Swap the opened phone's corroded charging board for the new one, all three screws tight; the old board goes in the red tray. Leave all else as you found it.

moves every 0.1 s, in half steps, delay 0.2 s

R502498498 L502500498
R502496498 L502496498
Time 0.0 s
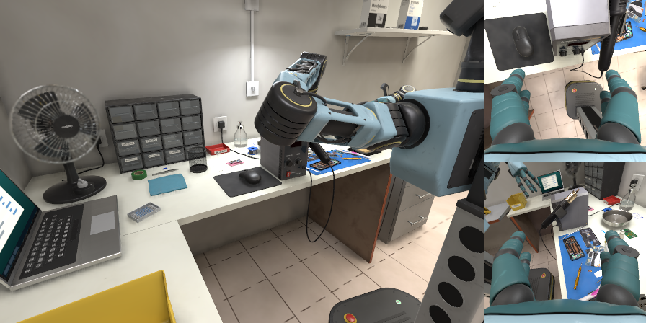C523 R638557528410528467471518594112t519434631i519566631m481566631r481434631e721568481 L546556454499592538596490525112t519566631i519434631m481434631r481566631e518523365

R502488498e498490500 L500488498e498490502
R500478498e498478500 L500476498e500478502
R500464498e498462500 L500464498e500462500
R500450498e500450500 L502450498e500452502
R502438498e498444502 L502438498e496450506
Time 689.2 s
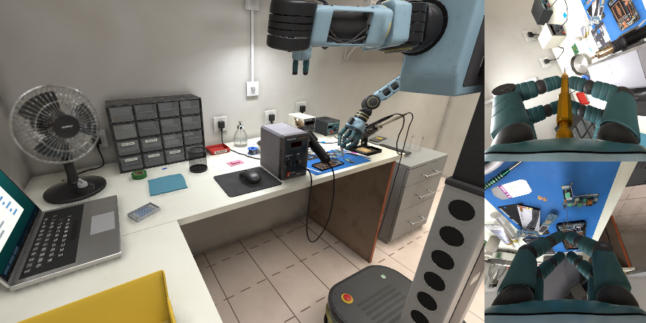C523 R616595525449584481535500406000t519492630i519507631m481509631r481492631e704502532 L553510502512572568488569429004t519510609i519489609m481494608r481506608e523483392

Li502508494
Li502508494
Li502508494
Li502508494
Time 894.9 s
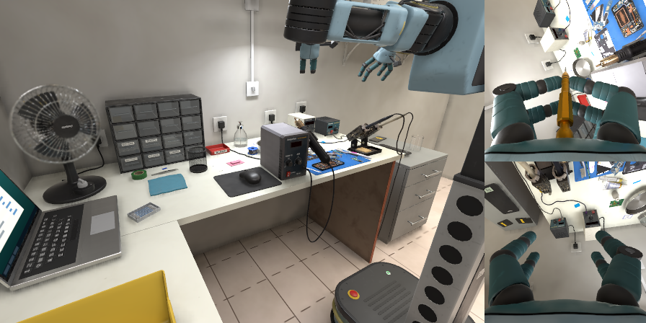C523 R645524544491585551402500483078t519454630i519549631m481547630r481452631e723470535 L560509506511572568489569429004t519510609i519490609m481494607r481506607e533480396

R469614418488566503500t500514485i500483483m500484484r500516484
R471620426488566503500t500511489i500486485m500487487r500513486
R474626436486568505500t500509494i500489489m500491491r500509490
R478630445486568507500t500509497i500492493m500492495r500508494
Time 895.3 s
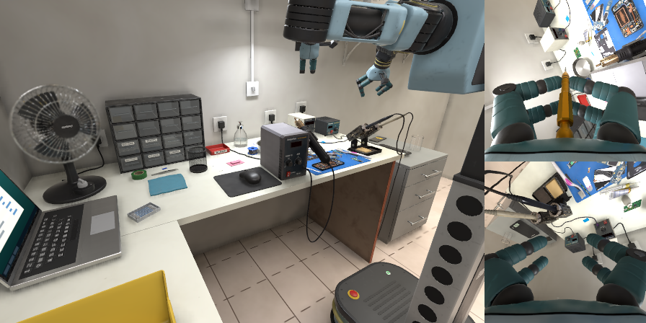C523 R640540533506588547401500514046t519471613i519533619m481531616r481468617e706473539 L560509506511572568489569429004t519510609i519490609m481494607r481506607e533480396

R485636455486570507500t500510499i500492496m500491497r500509497e439588490
R492638468489572509500t500510500i500491498m500490499r500510499e459588487
R497642480489574511500t500505500i500491499r500511500e475588484
R503642492489576511500t500504500i500494500m500495500r500505500e491588483
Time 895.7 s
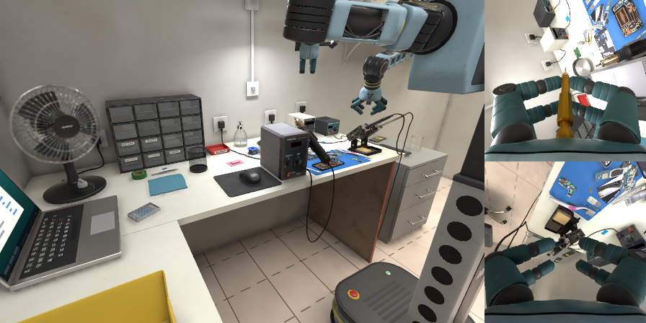C523 R636561524520591536413500550025t519482609i519523610m481521609r481478610e691486539 L560509506511572568489569429004t519510609i519490609m481494607r481506607e533480396

R508640499489572513500t500502500i500495500m500495500r500505500
R514630505493558510500t500501499i500499499m500499499r500501499
R519618511495540508500t500502499i500497498m500497498r500504498
R523604513498522506500t500501500i500497500m500498500r500502500
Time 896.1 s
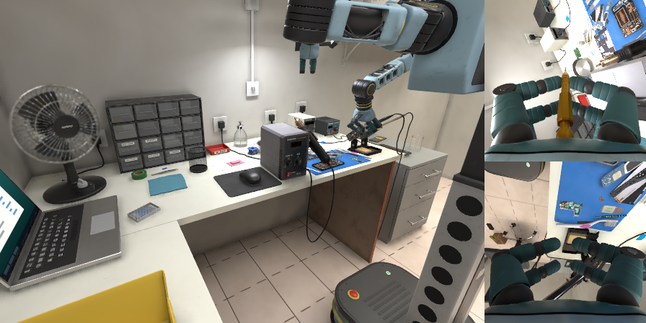C523 R636584522528594520440500580012t519487609i519515609m481514609r481486609e687501536 L560509506511572568489569429004t519510609i519490609m481494607r481506607e533480396

R525590512t500502499i500497499m500497499r500502499
R519562511i500497499m500497499r500502499
Rt500500501i500499501m500500501r500500501
R506512504t500499501i500500501r500499501
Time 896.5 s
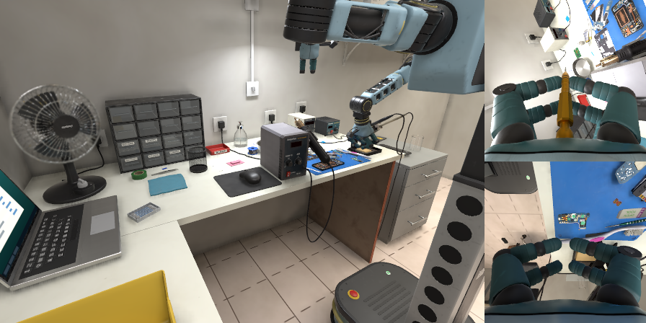C523 R639600523528595515452500587008t519489608i519513608m481512608r481488608e688510533 L560509506511572568489569429004t519510609i519490609m481494607r481506607e533480396

Rr500499501
hold
hold
hold
